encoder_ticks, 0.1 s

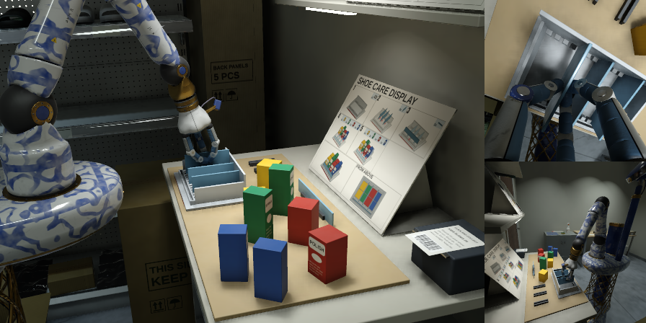R joints -29 25 -13 126 2 15 117, 475 105 940, 27 -1 -96, -19 -98 -4, 1, tips 0 -11 146, 6 4 146, -6 4 145. Torso joints 595. Base. Camera 62 -1067 1388, 38 86 -35, 91 -42 -4
1719,2334,1897,3481,2067,2218,3381,1,0,-11,146,6,4,146,-6,4,145,595,0,0,2048

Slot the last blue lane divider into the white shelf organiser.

1745,2341,1918,3482,2081,2205,3366,0,0,3,139,-5,-7,138,7,-7,135,595,0,0,2048
